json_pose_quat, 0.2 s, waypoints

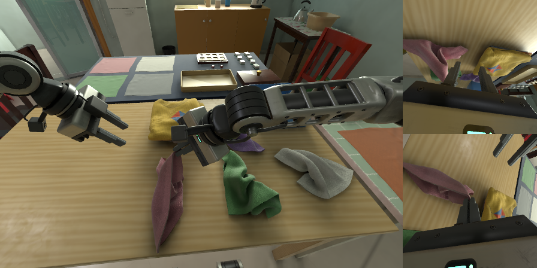R 377 20 916, 28 58 -76, 70 42 58, 2. L 435 171 932, 17 -45 -88, 98 3 17, 43. Base. Head -6 46. Camera 120 -8 1232, 69 -7 -72, -10 -99 0
{"right": {"position": [0.377, 0.020, 0.916], "rotation": [0.001, -0.413, -0.843, -0.344], "gripper": 0.002}, "left": {"position": [0.435, 0.171, 0.932], "rotation": [0.225, 0.688, 0.683, -0.099], "gripper": 0.043}, "base": [0.000, 0.000, 0.000], "head": [-0.101, 0.798]}

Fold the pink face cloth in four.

{"right": {"position": [0.378, 0.012, 0.960], "rotation": [0.047, -0.481, -0.814, -0.321], "gripper": 0.000}, "left": {"position": [0.425, 0.173, 0.926], "rotation": [0.268, 0.673, 0.665, -0.183], "gripper": 0.046}, "base": [0.000, 0.000, 0.001]}
